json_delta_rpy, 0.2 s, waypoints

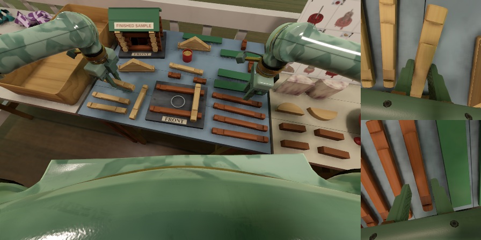R 416 -271 909, 0 0 -100, 96 -27 0, 33. L 496 264 896, 0 0 -100, 93 -37 0, 23. Base. Camera 133 -1 1324, 39 -1 -92, -3 -100 0

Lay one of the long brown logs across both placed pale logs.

{"right": {"position": {"x": 0.2, "y": 0.0, "z": -0.2}}, "left": {"position": {"x": -8.1, "y": -22.8, "z": 13.5}, "rotation": {"roll": 0.0, "pitch": 0.0, "yaw": -9.5}, "grip": 0.00}, "base": {"forward": -0.1, "left": -0.1, "turn_left": 0.0}}
